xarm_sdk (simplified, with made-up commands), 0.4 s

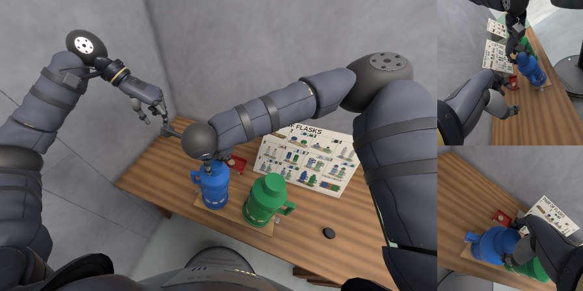R 402 43 1067, -9 4 -99, 93 -35 -10, 55, tips 13 11 124, 24 81 125, 6 82 125, -10 41 58, -21 40 53. L 478 235 1178, 0 0 -100, 3 100 0, 26, tips 15 -18 124, 15 -76 125, 7 -43 74, -10 -41 66, -21 -39 60. Base. Camera 127 6 1482, 65 5 -75, 7 -100 0
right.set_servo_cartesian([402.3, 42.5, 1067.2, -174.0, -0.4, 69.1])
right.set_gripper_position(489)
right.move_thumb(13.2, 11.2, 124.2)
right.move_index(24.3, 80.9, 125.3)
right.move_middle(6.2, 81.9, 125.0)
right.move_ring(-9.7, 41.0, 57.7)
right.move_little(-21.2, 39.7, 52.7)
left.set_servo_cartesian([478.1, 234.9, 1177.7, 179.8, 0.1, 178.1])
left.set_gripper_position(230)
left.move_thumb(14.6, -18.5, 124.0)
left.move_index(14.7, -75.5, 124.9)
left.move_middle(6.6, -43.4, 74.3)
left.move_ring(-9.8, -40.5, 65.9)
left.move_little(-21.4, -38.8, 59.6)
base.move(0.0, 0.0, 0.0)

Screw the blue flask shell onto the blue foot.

right.set_servo_cartesian([401.9, 42.4, 1060.9, -173.9, -0.1, 20.4])
right.set_gripper_position(356)
right.move_thumb(17.5, 47.6, 115.5)
right.move_index(22.2, 64.8, 123.3)
right.move_middle(5.5, 63.6, 121.1)
right.move_ring(-10.6, 42.6, 55.5)
right.move_little(-21.5, 41.6, 51.0)
left.set_servo_cartesian([478.9, 235.2, 1177.1, 179.8, 0.1, 178.1])
left.set_gripper_position(234)
left.move_thumb(14.7, -18.4, 124.0)
left.move_index(14.6, -75.6, 124.9)
left.move_middle(6.6, -43.5, 74.4)
left.move_ring(-9.8, -40.6, 65.8)
left.move_little(-21.0, -39.3, 59.2)
